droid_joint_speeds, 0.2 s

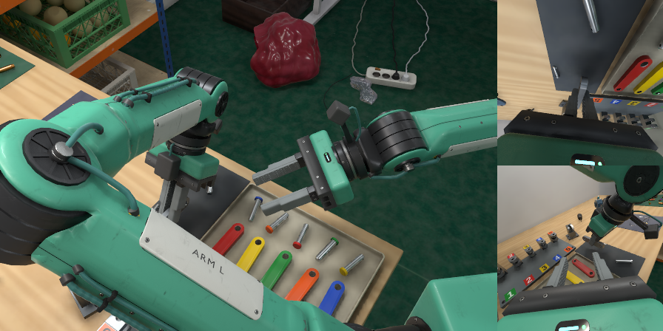R joints 86 2 -79 109 -109 33 19, 373 304 127, -9 94 -34, 100 10 -1, 49. L joints -22 134 11 115 119 -92 -14, 405 459 51, -41 32 -85, -68 -73 6, 10. Torso joints 409. Camera -81 383 740, 64 -7 -77, -12 -99 0

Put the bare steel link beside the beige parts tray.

[0.00, 0.00, 0.00, 0.00, -0.01, 0.00, 0.01, 0.56, -0.18, -0.16, 0.19, 0.14, -0.32, 0.13, 0.48, 1.00, 0.001]
